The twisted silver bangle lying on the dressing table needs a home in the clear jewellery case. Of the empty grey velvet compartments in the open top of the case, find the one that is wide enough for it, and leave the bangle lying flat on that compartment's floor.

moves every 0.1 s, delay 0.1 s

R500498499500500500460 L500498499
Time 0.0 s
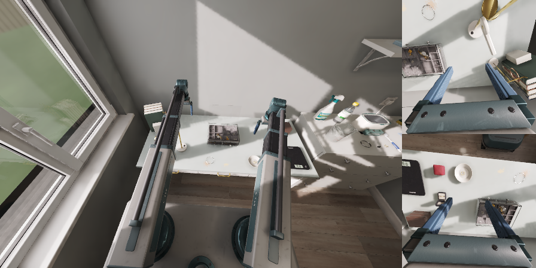C551 R601677395500600500400500505080e593614371 L470677440501600500400501505080e469614416

R496498498500498500460 L499498496
R490498497500495500460 L499498490
R481498495500490500500 L498498480
R471498494500484500464 L498498470
R466498492500481500500 L497498465
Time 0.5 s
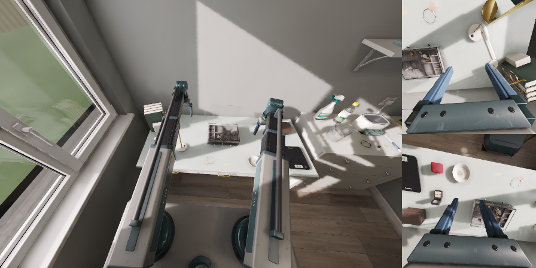C551 R594677393500600500400500491037e587614369 L470677433501600500400501505080e469614409

R463498492500480500500 L497498463
R464498492500480500500 L497498463
R464498492500481500500 L498498464
R464498492500481500500 L498498464
R464498493500480501500 L498498463
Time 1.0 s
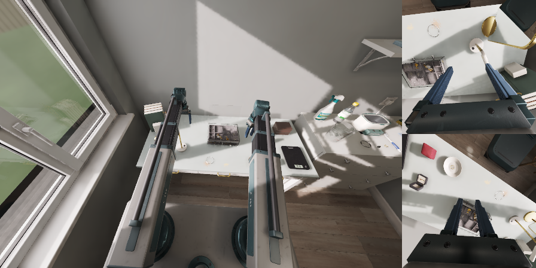C551 R577677389500600500409500459030e573614365 L469677416501600500400501505080e468614393

R464498493500480501500 L497498463
R464498492500480500500 L497498464
R464498492500480500500 L497498464
R464498492500480500500 L497498463
R464499492500481501500 L498498463
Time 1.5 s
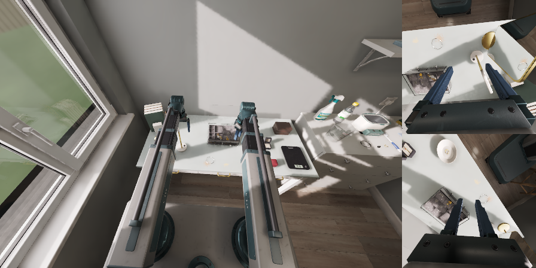C551 R558677386500600500430500429030e558614361 L468677397501600500400501505080e467614374

R465499492500481501500 L498499464
R465499492500480500500 L498499464
R464499492500480500500 L497499463
R464499492500480501500 L497499463
R465499492500481501500 L498499463
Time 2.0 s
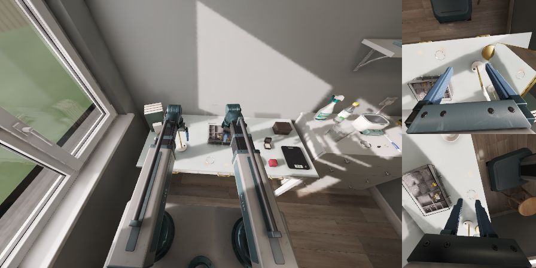C551 R539677382500600500460500408030e542614357 L467677378501600500400501505080e466614355

R464499492500481500500 L498499463
R464499492500480500500 L498499463
R471499493500483501500 L498499470
R480499495500488501500 L499499478
R489499498500494500500 L500499488
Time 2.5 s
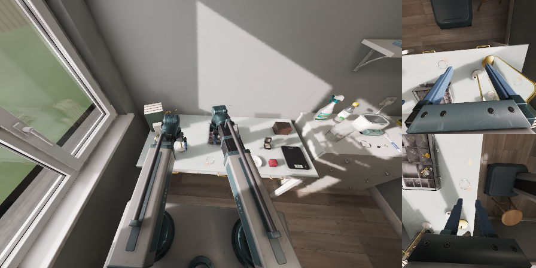C551 R521677378500600500494500400030e526614354 L466677360501600500400501505080e465614336

R495499499 L500499495
hold
hold
hold
hold
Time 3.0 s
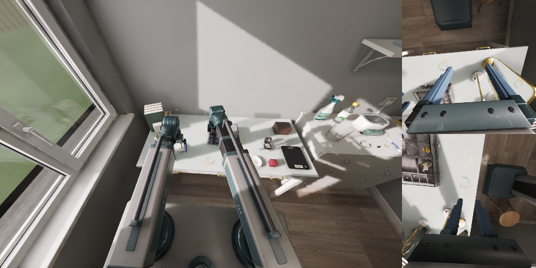C551 R520677378500600500496500400030e525614354 L466677359501600500400501505080e465614335

hold
L500499498
hold
hold
hold
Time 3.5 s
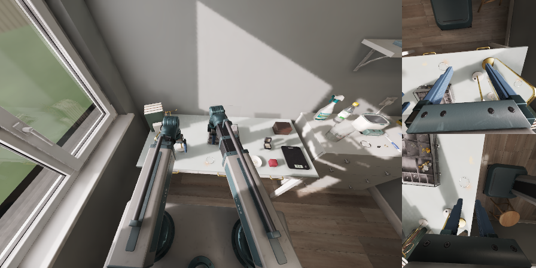C551 R520677378500600500496500400030e525614354 L466677358501600500400501505080e465614334

R500500499 L500500499
R500503499e501504499 L500503499e500504500
R500507499e501509499 L500508499e500509500
R500512499e501513499 L500512499e500513500
R500516499e501518499 L501516499e500518500
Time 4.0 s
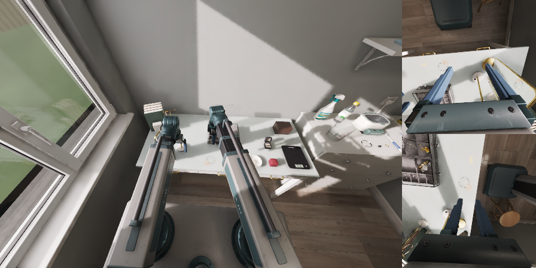C551 R520677378500600500496500400030e525614354 L466677358501600500400501505080e465614334

R500520499e501520499 L501520499e500520500
R500524499e501522499 L500524499e500522500
R500528499e501523499 L500528499e500523500
R500528499e501522499 L500528499e500522500
R501527499e501522499 L500527499e500522500
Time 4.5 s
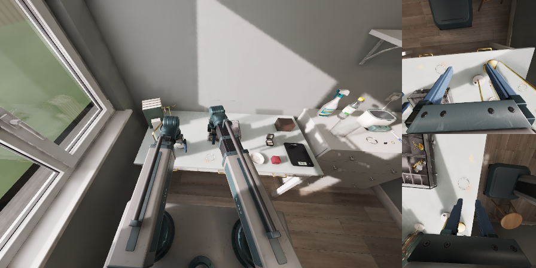C551 R520677378500600500496500400030e525613354 L466677358501600500400501505080e465613334

R501528499e501522499 L500528499e500522500
R500527499e501522499 L500528499e500522500
R500529499e500522499 L500529499e500522500
R500529499e500523499 L500529499e500523500
R500528499e500522499 L500528499e500522500
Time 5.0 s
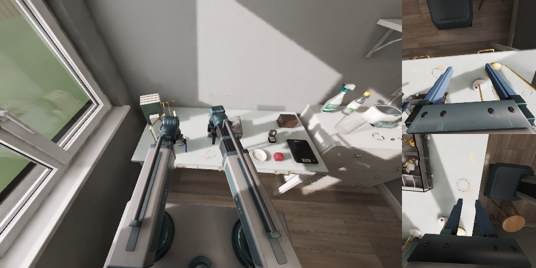C551 R520677378500600500496500400030e525613354 L466677358501600500400501505080e465613334

R500529499e500523499 L500529499e500523500
R500528499e501522499 L500528499e500522500
R500528499e501522499 L500528499e500522500
R500528499e501522499 L500528499e500522500
R500528499e501522499 L501528499e500522500
